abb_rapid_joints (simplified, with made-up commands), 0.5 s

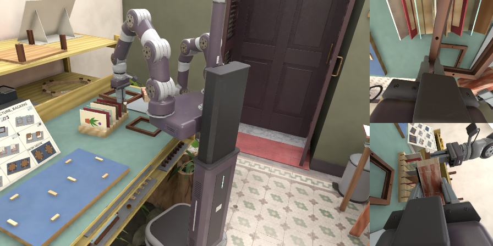R joints 6 22 76 79 -81 -89 -86, 380 1 180, 26 97 0, 0 0 100, 49. L joints -3 11 27 108 0 35 17, 394 173 186, -1 0 -100, 24 -97 -1, 15. Torso joints 793. Base. Camera -789 947 786, 60 -65 -46, -71 -70 6
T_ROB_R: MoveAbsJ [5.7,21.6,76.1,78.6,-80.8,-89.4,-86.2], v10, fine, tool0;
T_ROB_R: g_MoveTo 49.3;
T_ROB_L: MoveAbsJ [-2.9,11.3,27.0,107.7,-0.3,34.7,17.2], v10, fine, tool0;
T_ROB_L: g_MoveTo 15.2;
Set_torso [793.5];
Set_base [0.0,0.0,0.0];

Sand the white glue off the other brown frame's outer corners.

T_ROB_R: MoveAbsJ [1.7,18.5,78.9,82.3,-76.6,-89.9,-89.8], v60, fine, tool0;
T_ROB_R: g_MoveTo 41.0;
T_ROB_L: MoveAbsJ [-3.0,11.2,27.0,107.8,0.2,34.9,14.9], v10, fine, tool0;
T_ROB_L: g_MoveTo 0.3;
Set_base [0.1,0.0,0.0];
